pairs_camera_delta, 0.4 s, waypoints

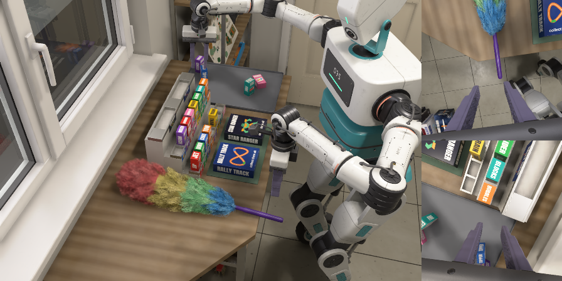R -47 -307 1917, -3 72 70, -100 -4 0, 38. L 199 134 1421, 0 74 68, 25 -66 71, 50. Base. Camera 1255, -1 -74 -67

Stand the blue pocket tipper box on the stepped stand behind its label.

R: position x=+13 y=-72 z=+112 rotation rx=+8.8 ry=-4.8 rz=-6.2 | L: position x=+0 y=+0 z=+0 | base forward=+0 left=+0 turn_left=+0.0
